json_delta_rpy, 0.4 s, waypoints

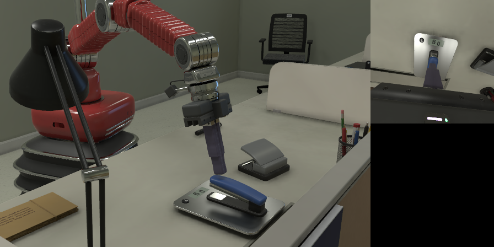R 719 -450 100, 24 -6 -97, 25 97 0, 0. Camera 977 -1303 502, -35 88 -31, 93 37 -1

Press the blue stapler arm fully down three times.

{"arm": {"position": {"x": -1.6, "y": 1.3, "z": -35.6}}}
